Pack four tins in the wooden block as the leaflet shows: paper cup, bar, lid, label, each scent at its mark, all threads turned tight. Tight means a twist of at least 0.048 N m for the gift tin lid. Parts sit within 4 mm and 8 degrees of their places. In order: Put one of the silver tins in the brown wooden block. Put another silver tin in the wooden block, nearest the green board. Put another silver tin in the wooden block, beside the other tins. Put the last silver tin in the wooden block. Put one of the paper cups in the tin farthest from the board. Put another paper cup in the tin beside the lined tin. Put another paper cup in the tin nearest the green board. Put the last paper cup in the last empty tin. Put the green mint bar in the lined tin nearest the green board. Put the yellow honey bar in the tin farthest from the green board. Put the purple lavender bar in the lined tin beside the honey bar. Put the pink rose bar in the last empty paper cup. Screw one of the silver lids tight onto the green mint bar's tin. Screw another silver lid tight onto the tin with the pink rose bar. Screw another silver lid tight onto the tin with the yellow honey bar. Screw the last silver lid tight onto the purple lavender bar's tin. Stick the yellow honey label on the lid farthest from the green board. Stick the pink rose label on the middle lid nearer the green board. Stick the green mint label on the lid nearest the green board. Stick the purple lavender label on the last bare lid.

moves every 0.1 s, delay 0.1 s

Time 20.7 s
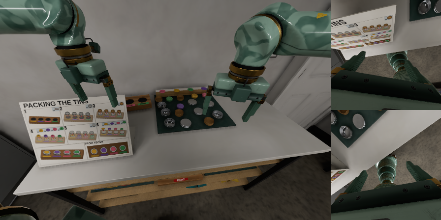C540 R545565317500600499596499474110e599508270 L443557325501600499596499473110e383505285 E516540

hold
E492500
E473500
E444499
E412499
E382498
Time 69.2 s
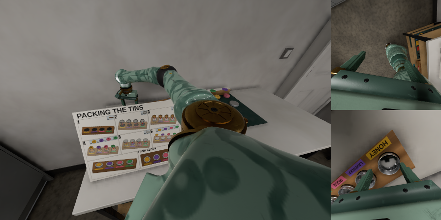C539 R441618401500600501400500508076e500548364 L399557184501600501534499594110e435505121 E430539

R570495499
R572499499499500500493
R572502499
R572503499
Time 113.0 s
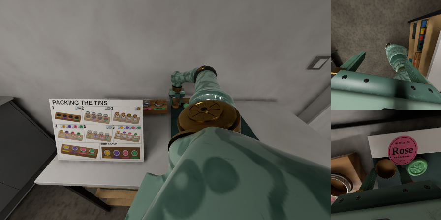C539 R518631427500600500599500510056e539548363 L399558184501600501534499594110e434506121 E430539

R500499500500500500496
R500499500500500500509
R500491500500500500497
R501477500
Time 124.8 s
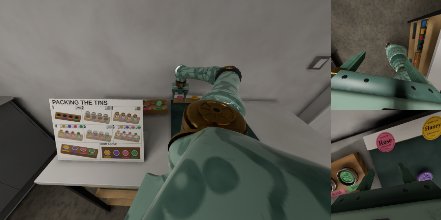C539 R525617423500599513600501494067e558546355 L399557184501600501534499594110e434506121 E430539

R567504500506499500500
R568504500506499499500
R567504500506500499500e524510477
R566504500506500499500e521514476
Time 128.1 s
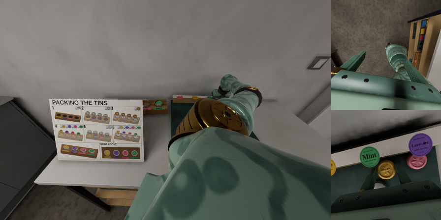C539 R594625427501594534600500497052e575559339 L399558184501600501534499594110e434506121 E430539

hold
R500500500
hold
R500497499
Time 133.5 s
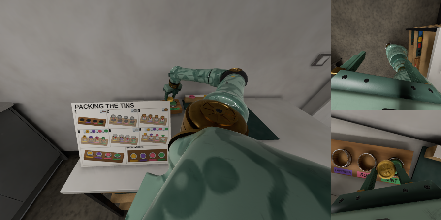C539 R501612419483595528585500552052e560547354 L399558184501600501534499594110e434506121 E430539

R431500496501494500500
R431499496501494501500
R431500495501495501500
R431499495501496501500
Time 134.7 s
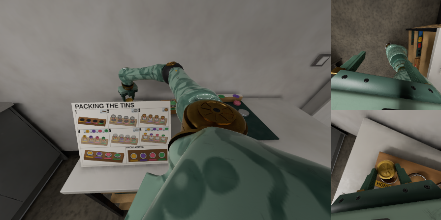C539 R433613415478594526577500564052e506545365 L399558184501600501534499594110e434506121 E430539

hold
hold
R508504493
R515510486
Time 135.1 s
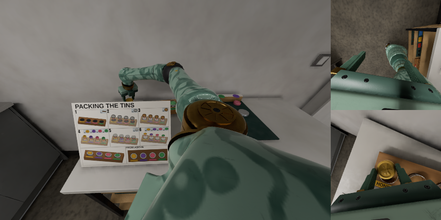C539 R433613415478594526577500564052e506545365 L399558184501600501534499594110e434506121 E430539

R514513487
R508514493
R502514498
R500512500
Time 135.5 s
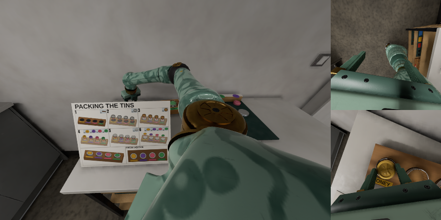C539 R437619411478594526577500564052e512546366 L399557184501600501534499594110e434506121 E430539

R500506500
hold
hold
hold
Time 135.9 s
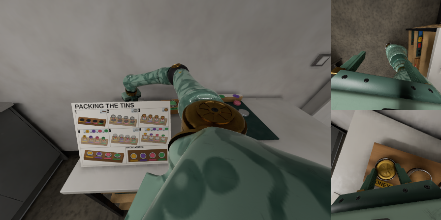C539 R438621411478594526577500564052e511547366 L399557184501600501534499594110e434506121 E430539

R500500500500500500512
hold
R501499499
hold
hold
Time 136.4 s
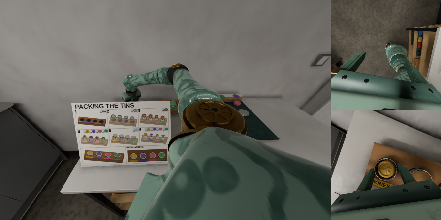C539 R438621411478594526577500564064e511547366 L399558184501600501534499594110e434506121 E430539

R500500500
hold
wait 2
R507486501500500499500
R517475502499500499500
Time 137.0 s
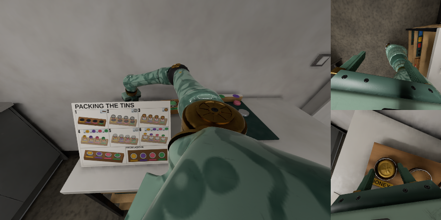C539 R438621411478594526577500564064e511547366 L399558184501600501534499594110e434506121 E430539

R536474506498500498500
R554482509497500498500
R564489512496500497500
R567495512496500497500
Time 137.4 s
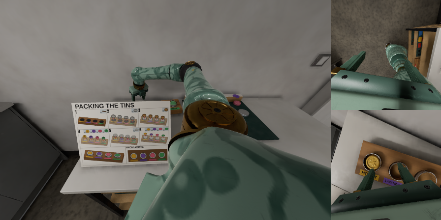C539 R454612414480595524577500564064e524545366 L399558184501600501534499594110e434506121 E430539

R566499511496500497500
R567501510496500497500
R567501508496500497500
R568502505497500497500e537505485 Le500500500
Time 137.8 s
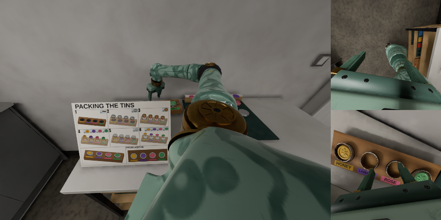C539 R481611418484597518577500564064e542545362 L399558184501600501534499594110e434506121 E430539

R567503502497500497500e535507484
R566504500496500497500e533506483
R567504498496500496500e530504482
R566505495496500496500e529504480
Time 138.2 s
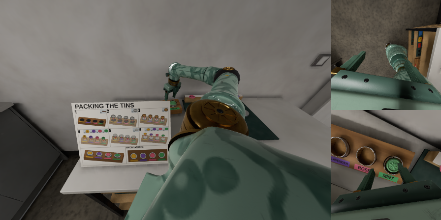C539 R509612419488598514576500565064e557548356 L399558184501600501534499594110e434506121 E430539

R567506491497500496500e529504479
R566506489497500497500e528503477
R566507486496500497500e526503476
R565508484496500497500e523503478
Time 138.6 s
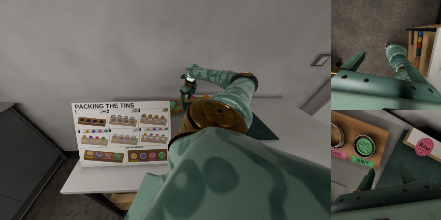C539 R536615415492599509576500565064e569549347 L399558184501600501534499594110e434506121 E430539

R564508482496500497500e521503478
R563508481497500497500e519504479
R563509480497500496500e517503479
R560508481497501496500e514504480
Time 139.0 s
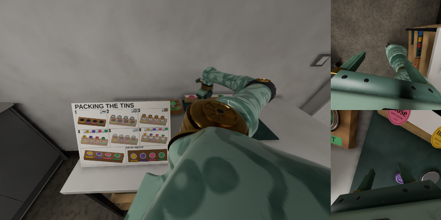C539 R563618408496600504576500565064e578551337 L399558184501600501534499594110e434506121 E430539

R550506484497500497500
R537505488498500498500
R521503493
hold
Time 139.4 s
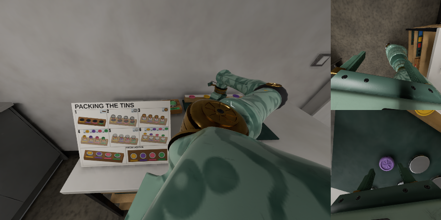C539 R582620402500600501576500565064e583552331 L399557184501600501534499594110e434506121 E430539

hold
hold
hold
R500510500
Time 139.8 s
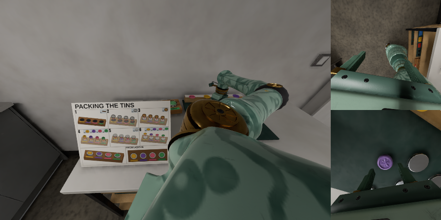C539 R582621402500600501576499565064e583552330 L399557184501600501534499594110e434506121 E430539

R499521499
R499524499
R500519500
R500512500
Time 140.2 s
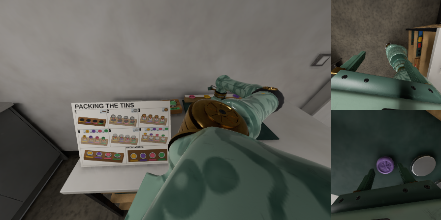C539 R582628401500600500576500565064e582555331 L399557184501600501534499594110e434506121 E430539

R500507500
R500503500
hold
hold
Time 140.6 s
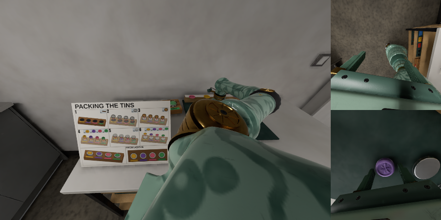C539 R582631401500600501576500565064e582557332 L399557184501600501534499594110e434506121 E430539

R500500499500500500485
hold
hold
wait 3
R500483500
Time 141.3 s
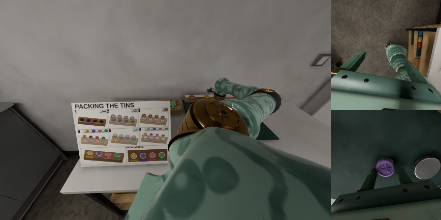C539 R582631401500600501576500565052e582557331 L399557184501600501534499594110e434506121 E430539

R496467501500498500500
R480459502499491500500e502481501
R461461504499484500500e498484506
R445472506500481500500e494487511
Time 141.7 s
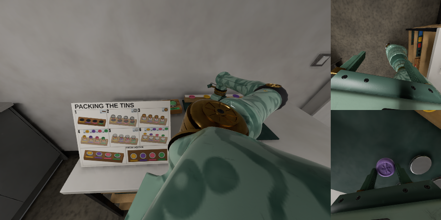C539 R579621402500600500573500568052e583552331 L399557184501600501534499594110e434505121 E430539

R437484507500481500500e489491516
R433493507499482500500e483496522
R432496507499483501500e479498525
R432498507500485501500e477498525
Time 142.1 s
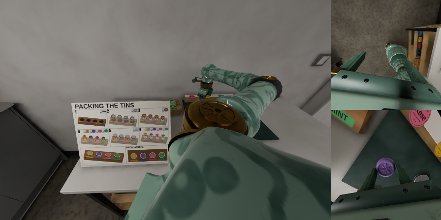C539 R555613404501600500553499585052e579548337 L399557184501600501534499594110e434506121 E430539

R433500507500486500500e472499528
R434500507500487500500e469499527
R433499507500487501500e464499529
R433500506500489501500
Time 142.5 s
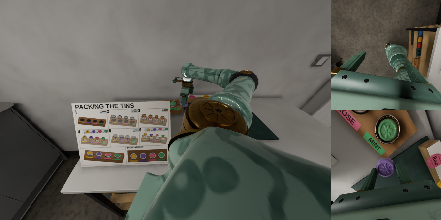C539 R527613407501600500534500594052e567547349 L399557184500600501534499594110e434506121 E430539

R433498507501490500500
R434499506501491500500
R432499506500492501500
R433500506500494501500
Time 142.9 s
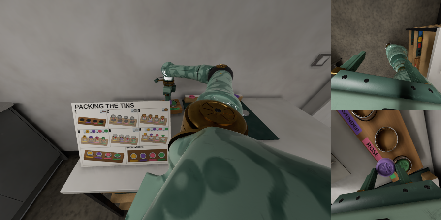C539 R499613410501600500519500598052e549546360 L399557184501600501534499594110e434506121 E430539

R433500507501495500500
R434499507501496500500
R436499506501496501500e435497505
R447499505e444499500
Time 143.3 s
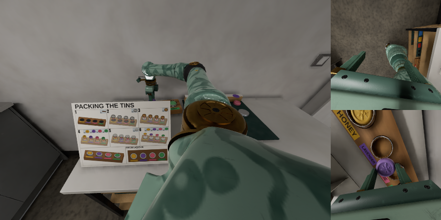C539 R471613413501600499511501599052e524545366 L399557184501600501534499594110e434506121 E430539

R461498505501499501500e457501496
R480500502
hold
hold
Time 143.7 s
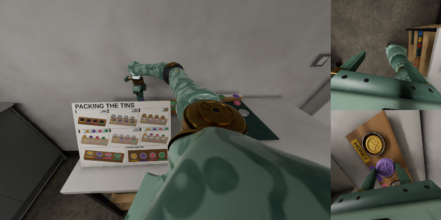C539 R454613414500600499509501600052e505546365 L399558184501600501534499594110e435506121 E430539

hold
hold
hold
R512503500
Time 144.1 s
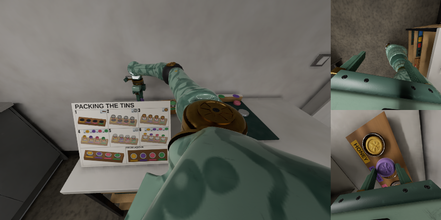C539 R454613414500600500509500600052e505546365 L399558184501600501534499594110e434506121 E430539

R522507500
R524510500
R518510499
R510510499
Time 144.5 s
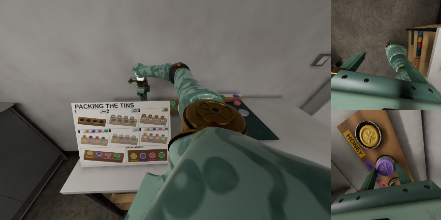C539 R461616414500600500509500600052e512546366 L399557184501600501534499594110e434506121 E430539

R503510500
R500510500
R500509500
hold
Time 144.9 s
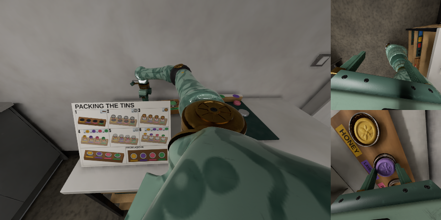C539 R463621414500600500509500600053e514548366 L399558184501600501534499594110e434506121 E430539

R501503499
R500500500
hold
R500499500500500500511
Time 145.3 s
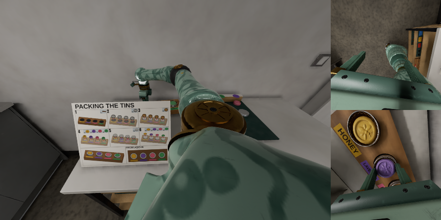C539 R463622414500600500509500600053e513548366 L399558184501600501534499594110e434506121 E430539

hold
hold
hold
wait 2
R509490505502508500500
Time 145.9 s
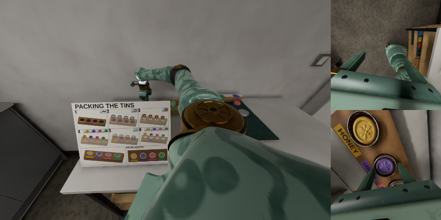C539 R463622414500600500509500600064e513548366 L399558184501600501534499594110e434506121 E430539

R521481511504517501500
R539483519506530502500
R553490526508540504503
R561496531509546506500
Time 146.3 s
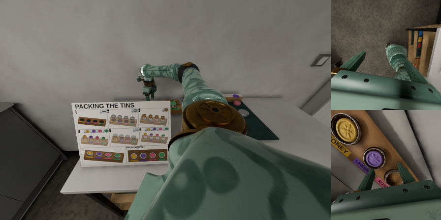C539 R474616420499600507539494592064e522546366 L399558184501600501534499594110e434506121 E430539

R562499532509547508500
R562500531508546509500
R558500529507543510500
R549500524506536509500
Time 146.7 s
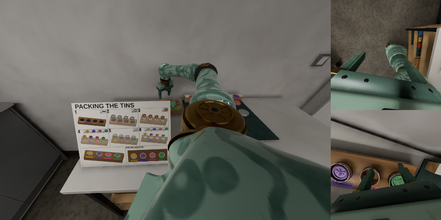C539 R499615433497598521588493547067e539546363 L399558184501600501534499594110e434506121 E430539

R536500518505527508500
R520500510503514504500
R507499504502505501500
R500499500
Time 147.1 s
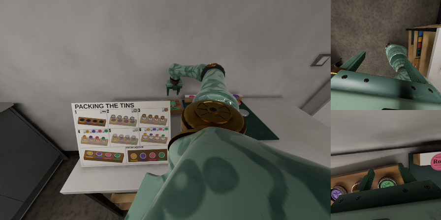C539 R512616439496596528599500516067e545546361 L399558184501600501534499594110e434506121 E430539

hold
hold
B495499499
B485496498
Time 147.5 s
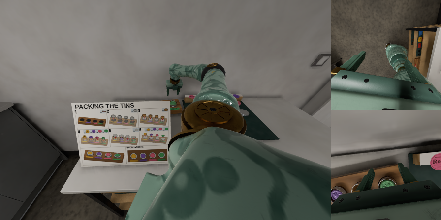C539 R512616439496596528599499516067e545546361 L399558184501600501534499594110e434506121 E430539

B474493496
B465491495
B456489493
B449487493
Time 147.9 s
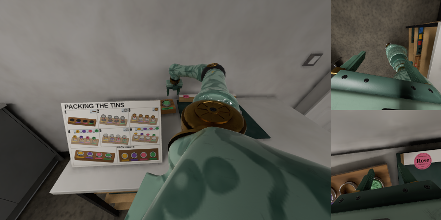C539 R512616439496596528599499516067e543546361 L399558184501600501534499594110e432506121 E430539

B445485492
B443485491
B442485491
B443486492
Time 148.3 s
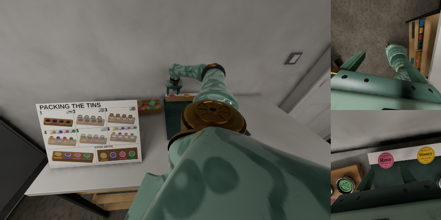C539 R512616439496596528599499516067e542546361 L399558184501600501534499594110e431506121 E430539

B448487493
B454488493
B463490494
B472493496
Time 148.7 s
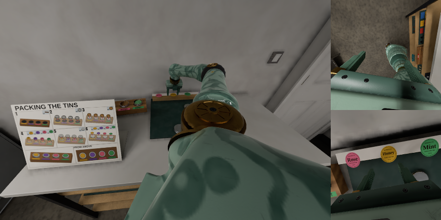C539 R511615439496596528599500516067e542546362 L399557184500600501534499594110e432506121 E430539

B482495497
B492497499
B493497499
B486494497
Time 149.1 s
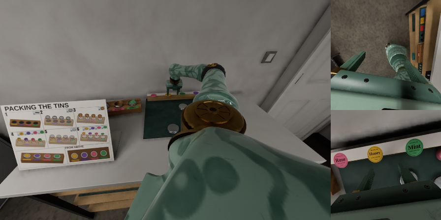C539 R511615439496596528599500516067e545546361 L399557184500600501534499594110e434506121 E430539

B476489494
B467485493
B461482492
B457481491
